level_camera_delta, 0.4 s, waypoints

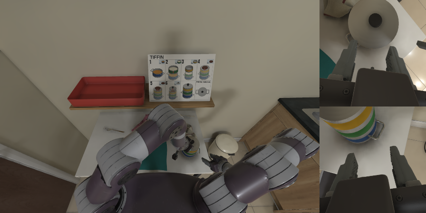R 315 812 272, -27 75 61, 92 1 40, 56. L 180 743 332, 39 86 32, 63 0 -77, 50. Base. Head 0 48. Camera 945, 0 74 67, 100 0 0

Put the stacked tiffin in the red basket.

R500499499499504500500 L503504503512502485500 B500500500
